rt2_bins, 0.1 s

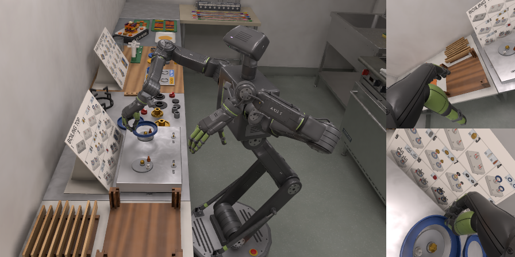R 517 -124 122, -6 0 -100, 100 -4 -6, 0, tips 16 42 123, 23 52 125, 6 51 125, -10 43 56, -22 42 50. L 333 374 353, 0 0 -100, -100 0 0, 96, tips 15 12 123, 21 -106 124, 4 -106 125, -13 -107 122, -28 -104 102. Base. Camera 706 1287 1060, -27 -79 -55, -95 29 5

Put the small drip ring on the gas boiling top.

0 128 127 127 128 126 128 255 128 128 128 128 128 128 128 128 128 128 128 128 128 128 128 128 128 128 128 128 128 0 128 128 128 128 128 128 128 128 128 128 128 128 128 128 128 128 128 128
